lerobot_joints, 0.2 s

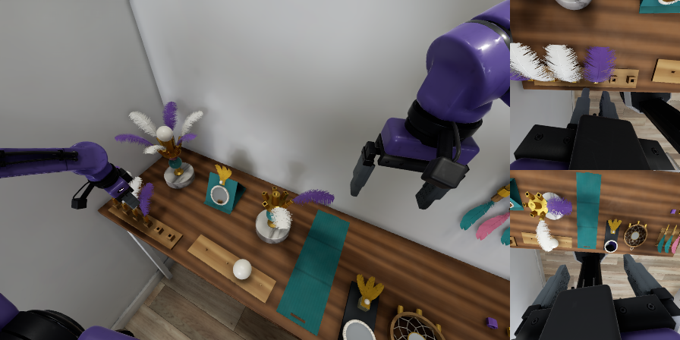R joints 150 39 60 110 100 108 -157, 400 -138 447, 0 0 -100, 0 -100 0, 94. L joints 162 59 -18 103 -45 -50 -10, 435 498 157, 13 -6 -99, -39 -92 1, 20. Torso joints 824. Base. Camera 127 20 740, 67 17 -73, 24 -97 0
{"right_j1.pos": 150.0, "right_j2.pos": 39.3, "right_j3.pos": 59.9, "right_j4.pos": 109.7, "right_j5.pos": 100.3, "right_j6.pos": 108.1, "right_j7.pos": -157.0, "right_grip.pos": 100, "left_j1.pos": 162.1, "left_j2.pos": 59.0, "left_j3.pos": -17.6, "left_j4.pos": 103.0, "left_j5.pos": -44.5, "left_j6.pos": -50.2, "left_j7.pos": -10.0, "left_grip.pos": 22, "t1.pos": 823.9, "forward.pos": 0.0, "left.pos": 0.0, "turn_left.pos": 0.0}

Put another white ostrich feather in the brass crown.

{"right_j1.pos": 150.0, "right_j2.pos": 39.2, "right_j3.pos": 59.9, "right_j4.pos": 109.6, "right_j5.pos": 100.3, "right_j6.pos": 108.2, "right_j7.pos": -157.0, "right_grip.pos": 100, "left_j1.pos": 155.1, "left_j2.pos": 62.8, "left_j3.pos": -18.2, "left_j4.pos": 95.4, "left_j5.pos": -44.7, "left_j6.pos": -43.8, "left_j7.pos": -12.6, "left_grip.pos": 22, "t1.pos": 823.8, "forward.pos": 0.0, "left.pos": 0.0, "turn_left.pos": 0.0}
